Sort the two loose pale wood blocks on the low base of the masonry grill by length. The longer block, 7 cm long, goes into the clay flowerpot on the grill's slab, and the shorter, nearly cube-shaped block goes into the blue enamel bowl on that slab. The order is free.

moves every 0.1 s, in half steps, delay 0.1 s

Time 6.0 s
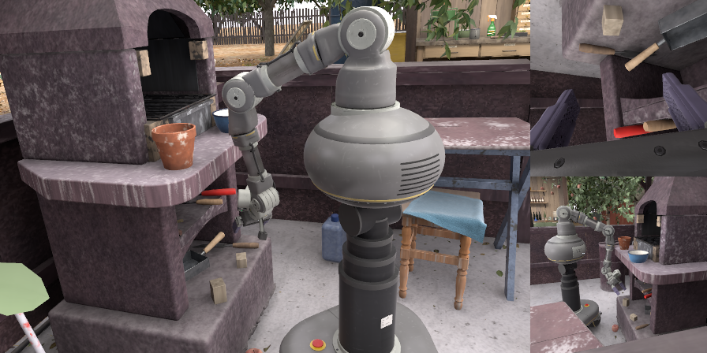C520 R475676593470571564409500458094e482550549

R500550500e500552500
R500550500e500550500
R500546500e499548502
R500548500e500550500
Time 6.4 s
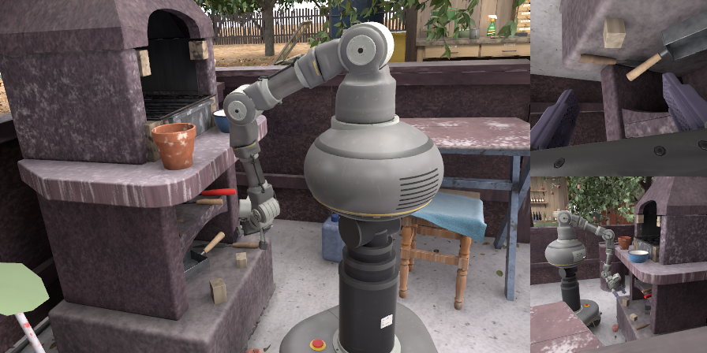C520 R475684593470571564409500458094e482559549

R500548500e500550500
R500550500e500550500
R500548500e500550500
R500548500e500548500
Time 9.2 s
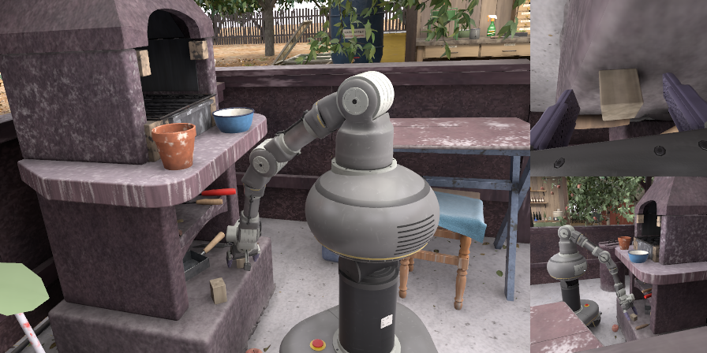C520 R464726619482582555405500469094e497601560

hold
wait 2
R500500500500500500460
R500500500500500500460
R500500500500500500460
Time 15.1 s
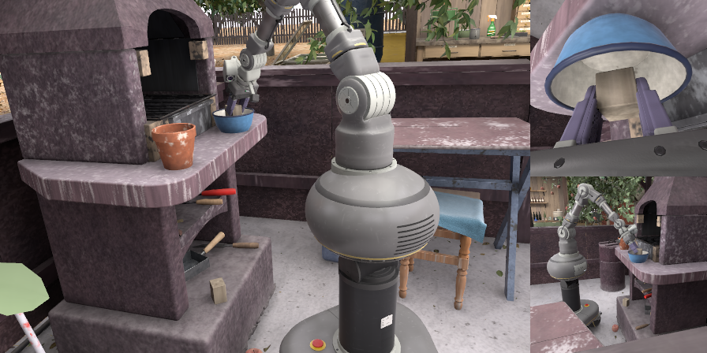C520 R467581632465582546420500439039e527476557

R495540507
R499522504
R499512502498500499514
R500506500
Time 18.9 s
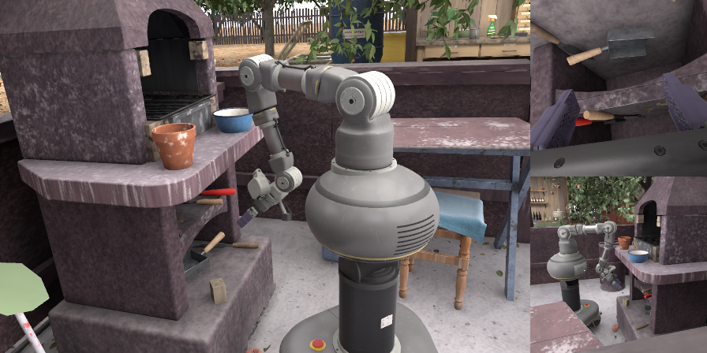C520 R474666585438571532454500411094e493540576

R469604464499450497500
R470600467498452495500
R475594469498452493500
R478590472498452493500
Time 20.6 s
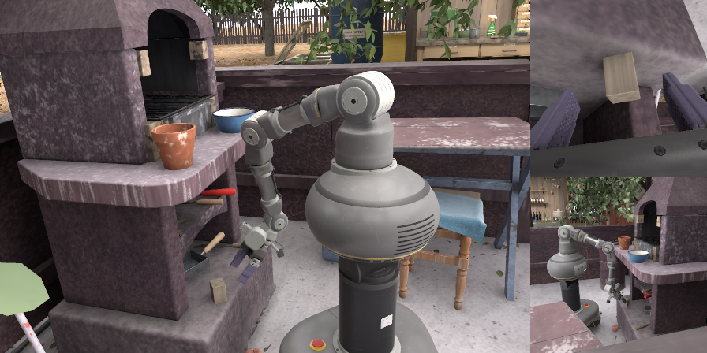C520 R463709571438576481530500405094e491581568

R437524480496494511500
R432532476496494511500
R436536478496496509500
R450534481
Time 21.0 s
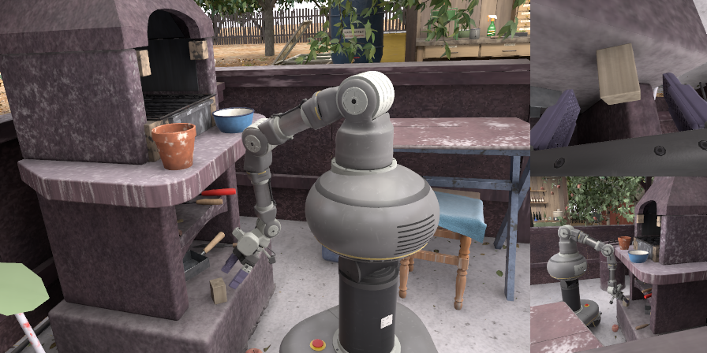C520 R455713569436573478533500405094e492588565

R465528486
R479516492
hold
hold
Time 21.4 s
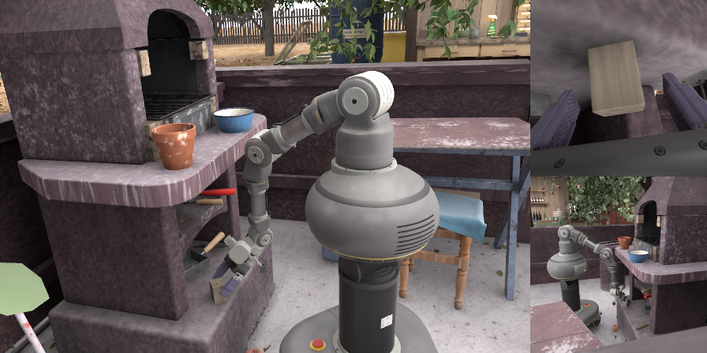C520 R446718565434571476534500406094e494595561

hold
R500500500502500501460
R500500500500500500460
R500500500500500500460
R500500500500500500460
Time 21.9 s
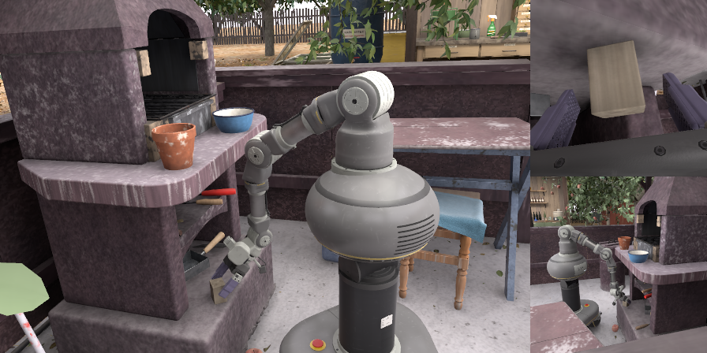C520 R446719565434571476534500406090e494595561

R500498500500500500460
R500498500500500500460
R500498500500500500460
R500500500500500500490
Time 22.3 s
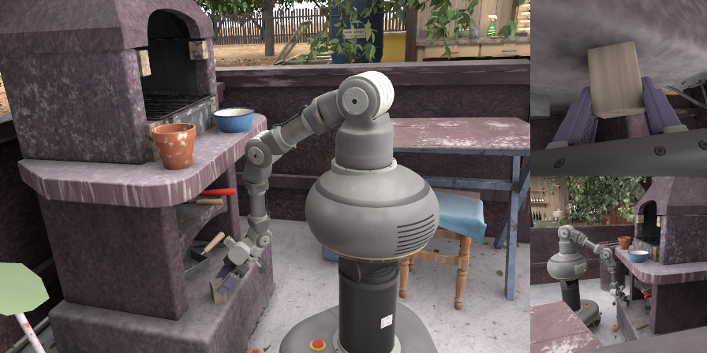C520 R446719565434571476534500406049e494595561

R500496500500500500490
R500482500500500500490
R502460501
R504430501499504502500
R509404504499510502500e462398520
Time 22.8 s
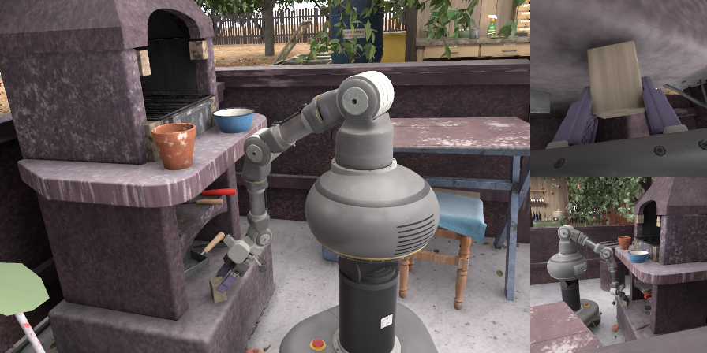C520 R446716565434571476534500406049e492592562

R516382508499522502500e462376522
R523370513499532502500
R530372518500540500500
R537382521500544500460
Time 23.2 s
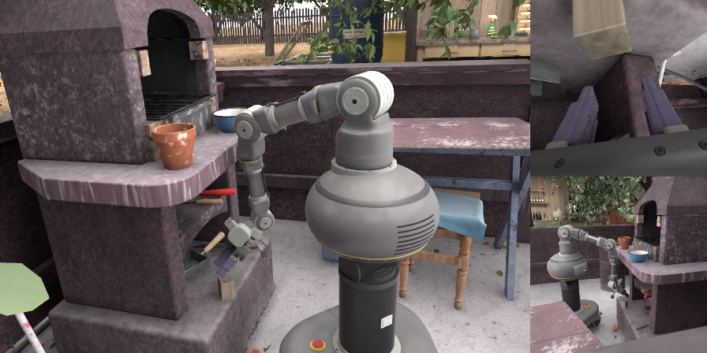C520 R448698567431570484523500403044e486573566

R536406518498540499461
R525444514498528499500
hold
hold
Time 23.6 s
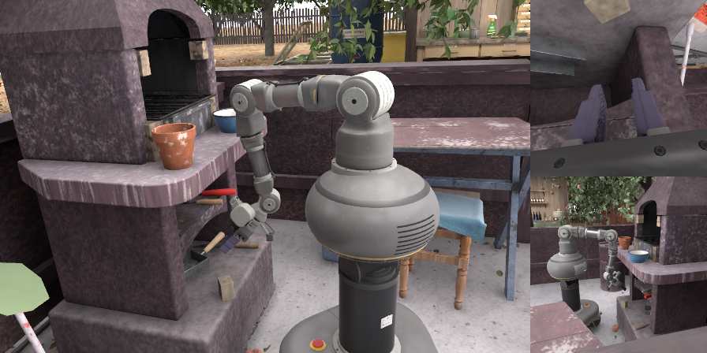C520 R454682569429571499502500400031e485556569

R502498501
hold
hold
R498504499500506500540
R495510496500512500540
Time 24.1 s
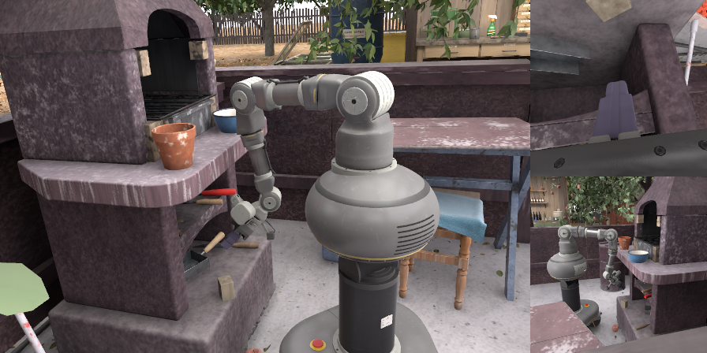C520 R454681570429571501498500400000e486555569

R492522493500524500540
R492532493500532500540
R492544493500538500540
R497554492500538500540
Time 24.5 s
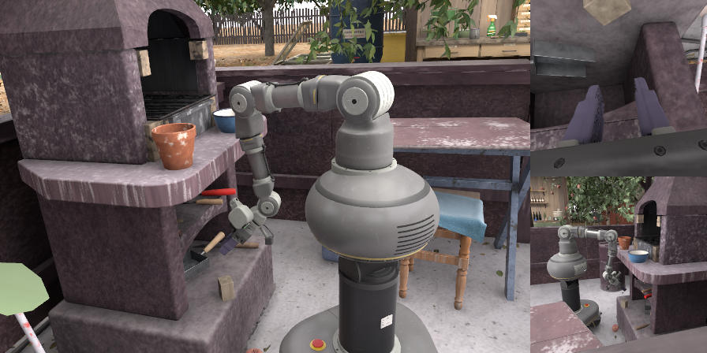C520 R453684569430571509487499401044e485558567

R508568495502526501529
R521576502502510501500
R533572508501488498500
R540560513499470497500
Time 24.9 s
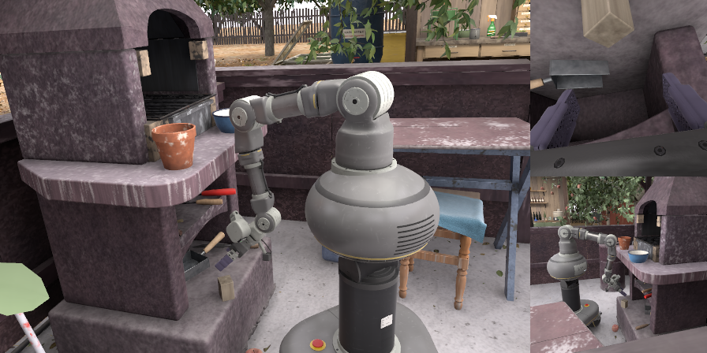C520 R454695568432571520471500404094e485570565

R542546514498458495500
R544536515498452493500
R544528515501452492500e517522511
R544524515501452492500
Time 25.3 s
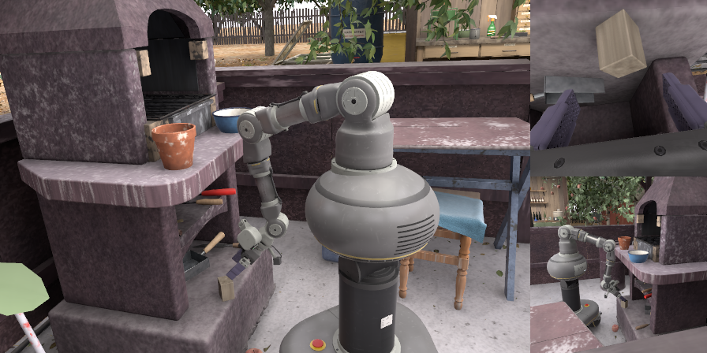C520 R460704571431572506491500400094e490578568

R542522514501454492500
R537518514501458492500
R530514511500466494500
R522508509502476494500
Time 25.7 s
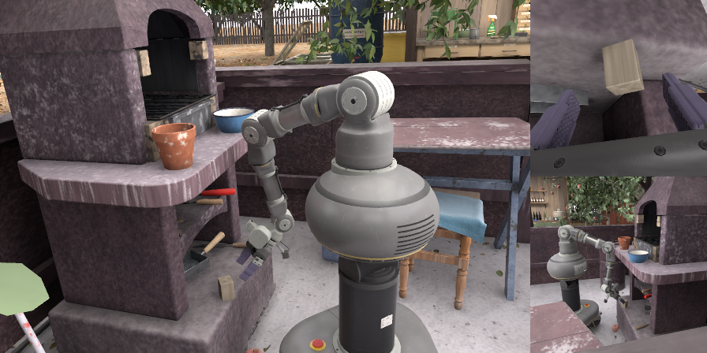C520 R467707573434575490516500401094e492581569

R513504505501486496500
hold
hold
hold
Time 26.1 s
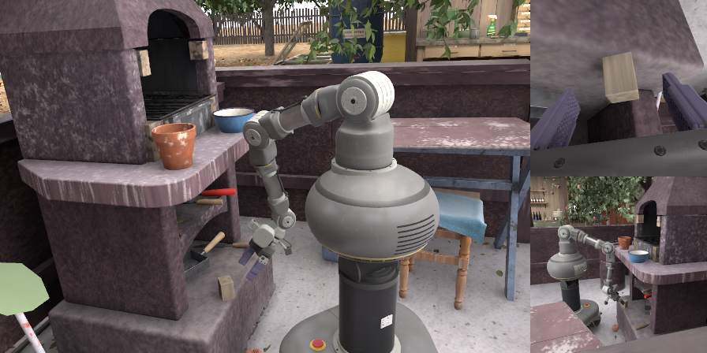C520 R470709574439577481529500404094e493582569

R488504498499498502500
R472510494498498506500
R452520486496496509500
R437526480496496511500
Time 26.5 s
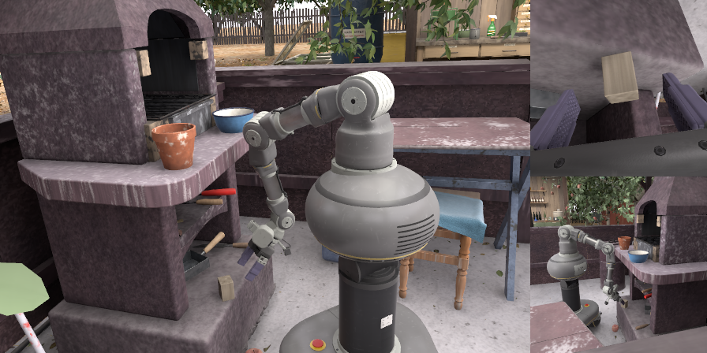C520 R469709574438576481530500405094e493583569

R431532478496496511500
R435534479498496510500
R449532483
R463528486
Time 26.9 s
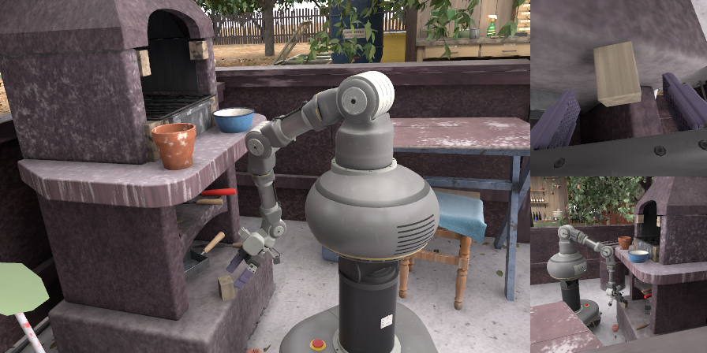C520 R458715571434572477533500405094e494590566

R479518492499500502500
hold
hold
hold
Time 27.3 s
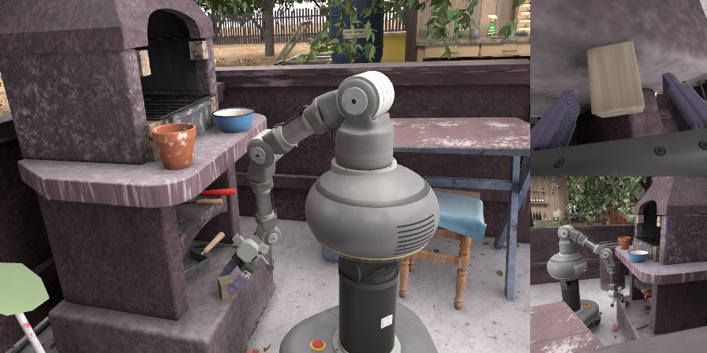C520 R453719569433571476533500406094e496595563

hold
R500500500500500500460
R498500499500500500460
R498500499500500500460
R500498500
R500498500500500500460
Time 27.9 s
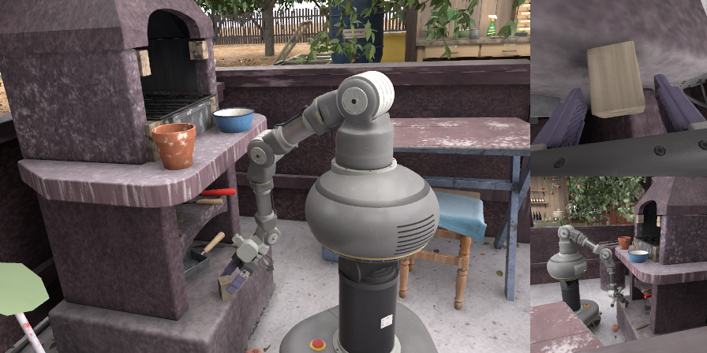C520 R453719569433570476533500406066e496595563

R500498500500500500460
R500500500500500500460
R500500500500500500460
R500500500500500500490
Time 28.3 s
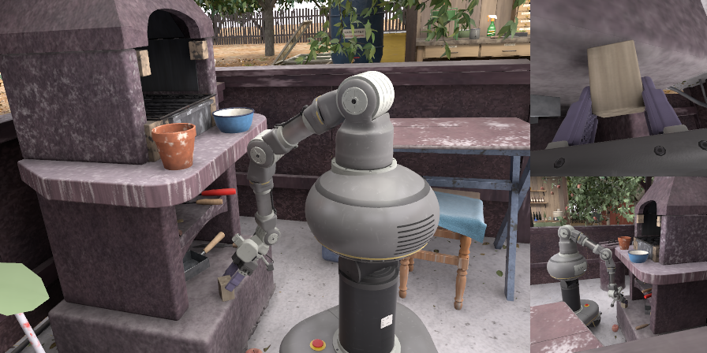C520 R453719569433570476533500406049e496595563

R500500500500500500490
R500490500500500500490
R500474500
R501444498500502500500e469442507
R501414496500504500500
R503388493500508500500
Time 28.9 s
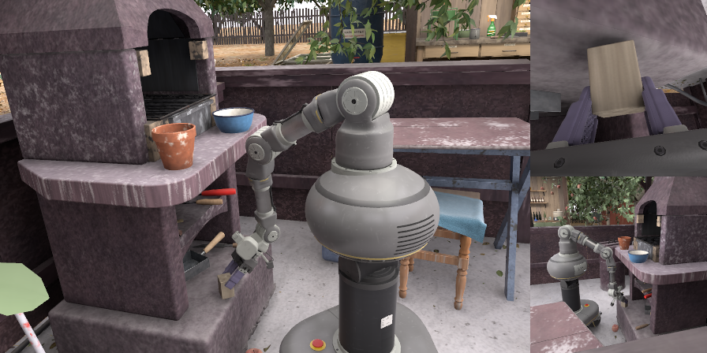C520 R453716569433570477533500406049e494591564

R507370488500514500500
R510362478500522500500e458360503
R516360470498530499500
R521364463500536496500
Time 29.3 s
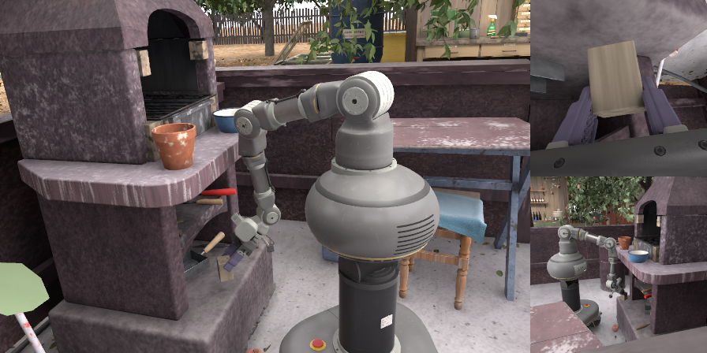C520 R454695567432571483525500403049e486570566

R527368457500542494500
R533372453500544489500e475366458
R538376450499544485500
R543376450497542480500
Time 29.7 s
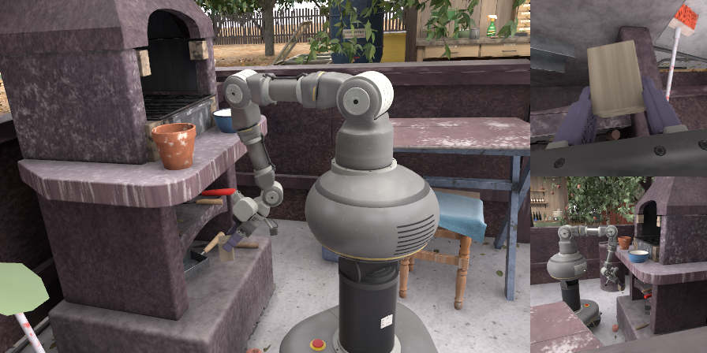C520 R458672561432573499502500400049e481546563

R543374450497538475500
R540372451494532472500
R538370452493524469500
R532368455493518469500
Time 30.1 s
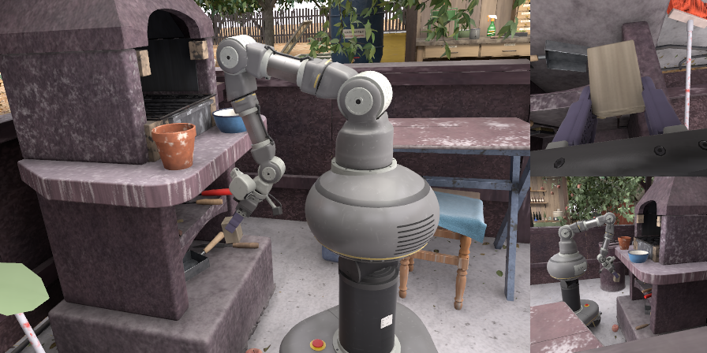C520 R465651553443582512480500402049e481521552

R525364456492512471500
R518362458491508473500
R512360462491504473500
R507358464492500476500
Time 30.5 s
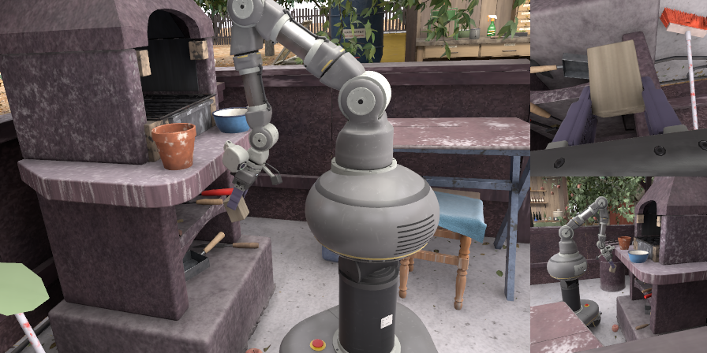C520 R469629545459590512471500404049e493491539

R500356466493498478500
R494356470493496480500
R487356472494494483500
R480356475494494483500
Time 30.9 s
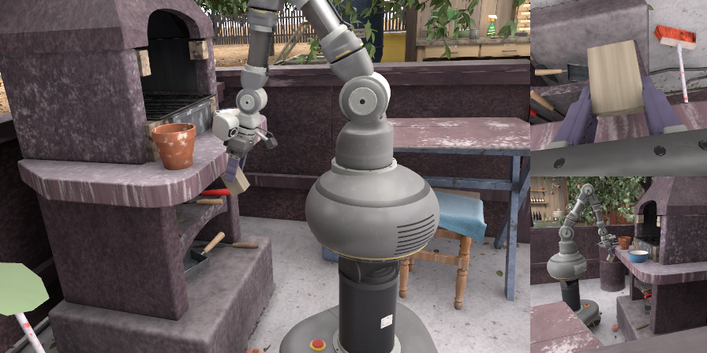C520 R470605540471596508472499404049e516470527

R473358477495494485500
R465358480496494488500
R457360484497492490500
R446362490
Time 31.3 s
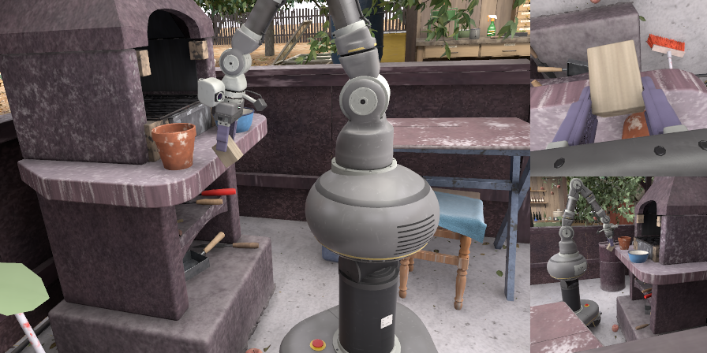C520 R467584536479598504474499403049e534462520

R434368494501494498500
R422378498502494505500
R409394504505494515500
R405422508506496524500
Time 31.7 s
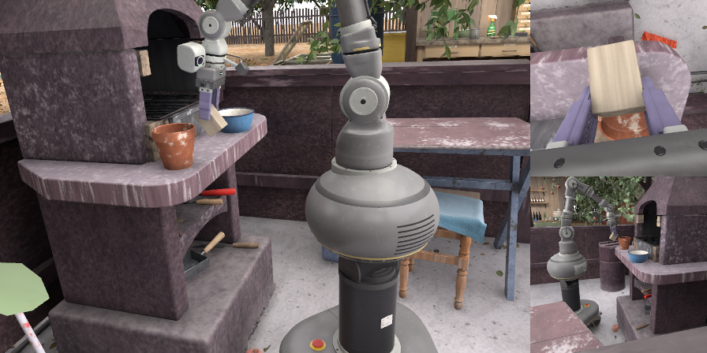C520 R458562534482598503478499402049e540461518

R410456511507498533500
R425484510508498535500
R445504509509500533500
R461512506506500528500
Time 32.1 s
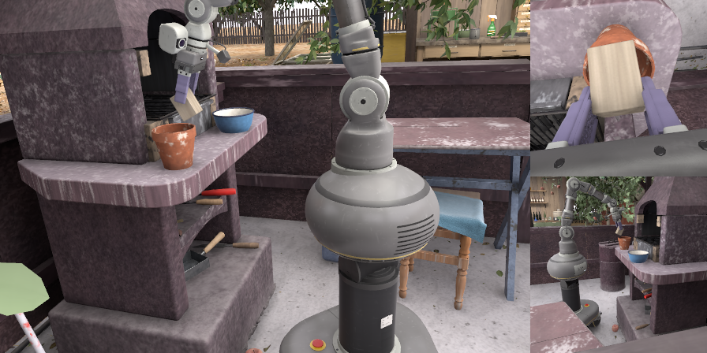C520 R441550536467594506481500402049e537461518

R476512506504500519500
R486508503502500511500
hold
hold
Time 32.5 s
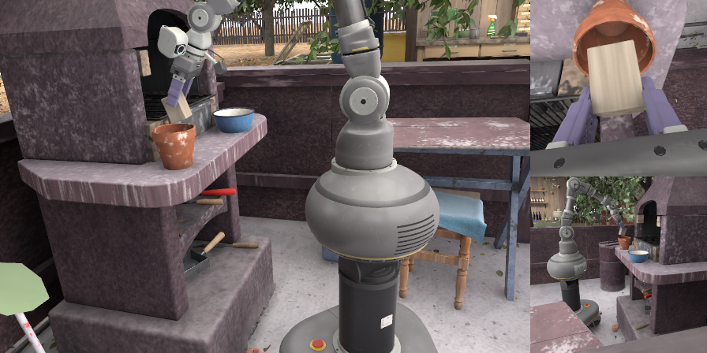C520 R436552537455589509481500402049e537462518

hold
hold
R492510503501500503500
R485524505
R478546507500498504500
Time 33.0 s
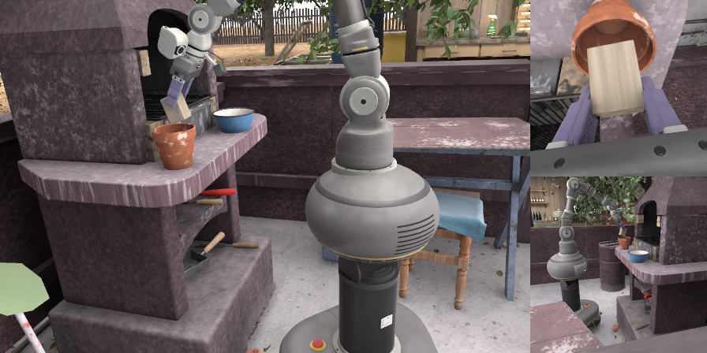C520 R435552537454588509480500402049e537462519

R476562506
R481574505500500504500
R486578503
R493576502
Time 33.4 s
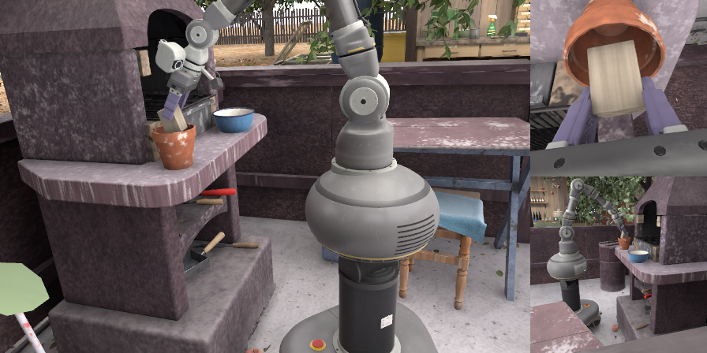C520 R432562538452587509481500402049e529464521

R496570500
R497560501
R497550501499500502500
R497538501
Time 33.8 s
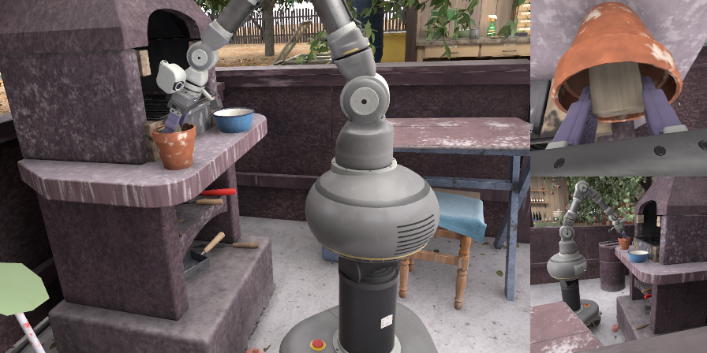C520 R430573538451587510481500402049e521467522

R499528502
R500518500
R500510500500500500510
R500506500500500500506
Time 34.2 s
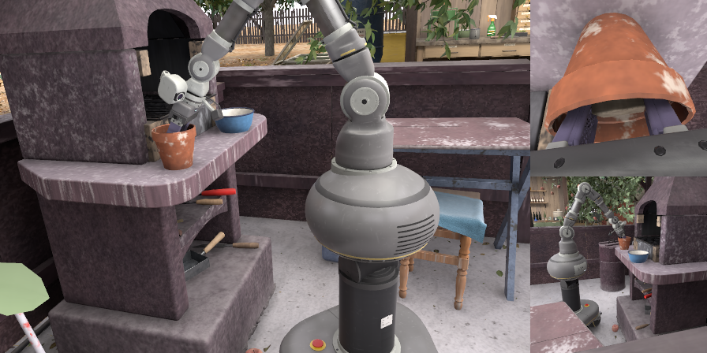C520 R430580538451587509481500402049e518469523

R500504500
hold
hold
hold
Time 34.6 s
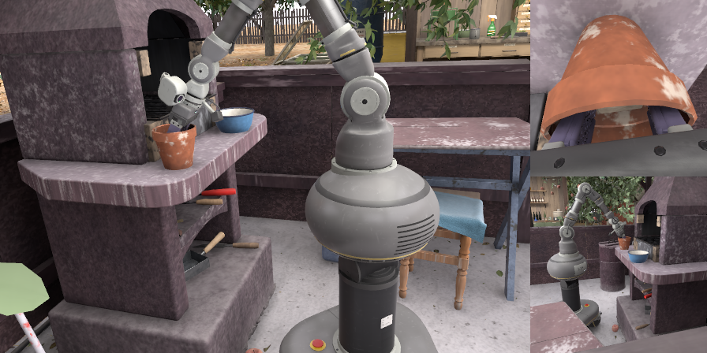C520 R430581538451587510481500402054e517469523

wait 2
R502488501
R502472501
R502448501
R503430499500500500539
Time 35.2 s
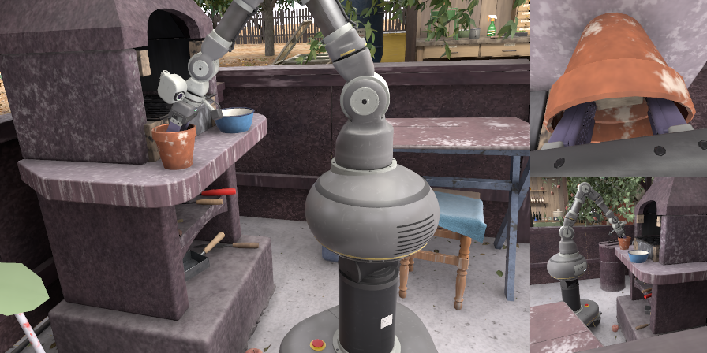C520 R430578538451587509481500402055e518469523

R509414499501500498500
R517406494500500496500
R531408493498500493500
R537416493497500490500
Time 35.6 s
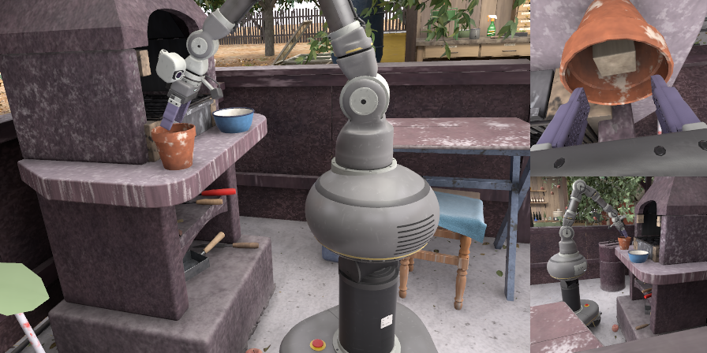C520 R432564538452587510481500402081e527465521

R534434494
R527452496498500493500
R516472498
hold
